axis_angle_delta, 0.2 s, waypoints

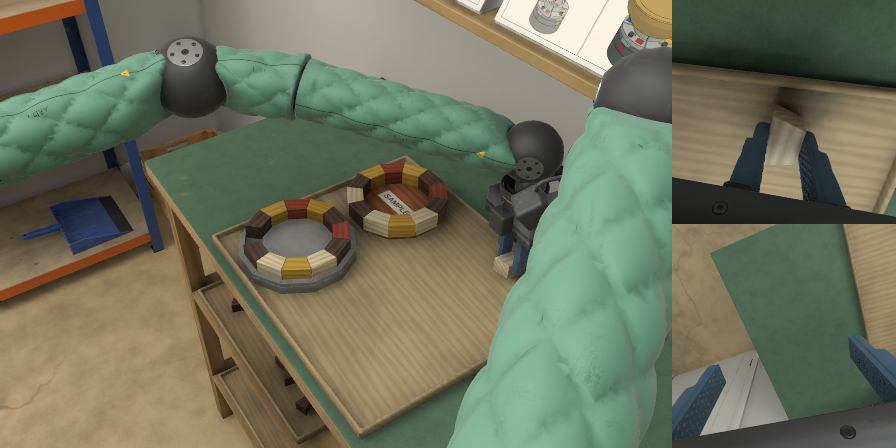R 835 -344 337, 0 0 -100, 0 100 0, 110. L 1019 -19 35, -1 0 -100, 1 -100 0, 27. Camera 451 -649 823, 29 70 -66, 91 -42 -4

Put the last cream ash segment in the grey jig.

right position: 0.0 0.0 0.0; rotation: 0.14 0.82 0.55 0.1
left position: -0.3 0.2 2.4; rotation: 0.10 0.16 0.98 0.5; gripper: 0.0
